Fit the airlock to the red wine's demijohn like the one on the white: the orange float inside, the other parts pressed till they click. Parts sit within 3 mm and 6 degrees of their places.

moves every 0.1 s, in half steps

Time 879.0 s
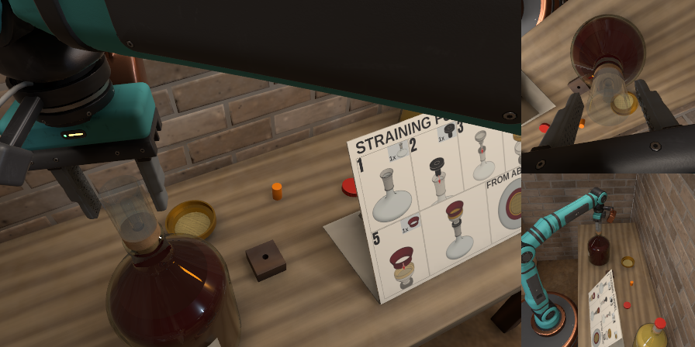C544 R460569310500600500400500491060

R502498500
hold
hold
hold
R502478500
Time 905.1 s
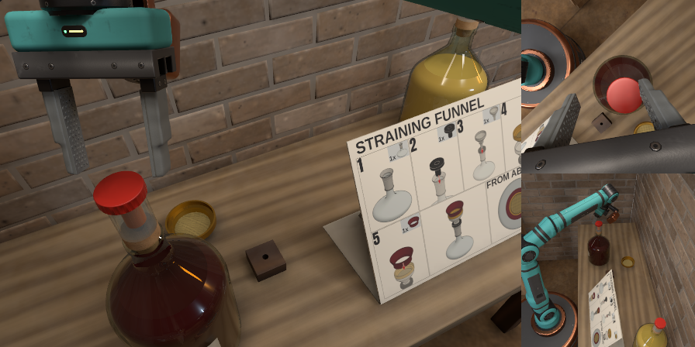C544 R466552306496593463401500511068

R600456453
R602470453
R588482460
R571490468
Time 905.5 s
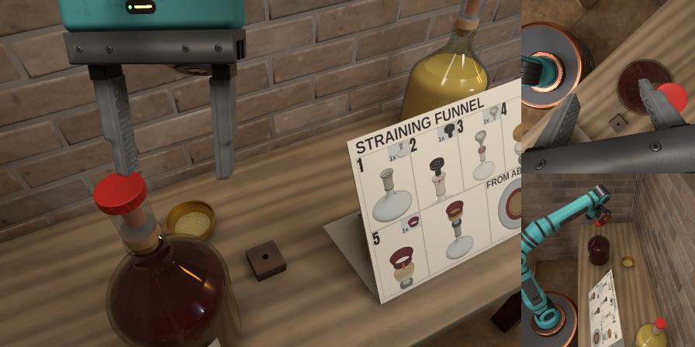C544 R481547299496593463401500511068

R544494479
hold
hold
hold
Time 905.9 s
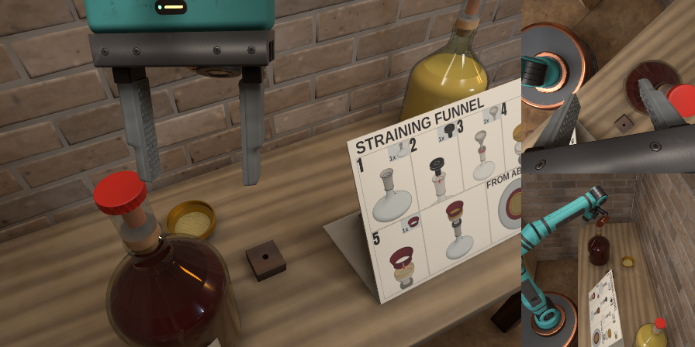C544 R485547297496593463401500511068

hold
hold
hold
hold
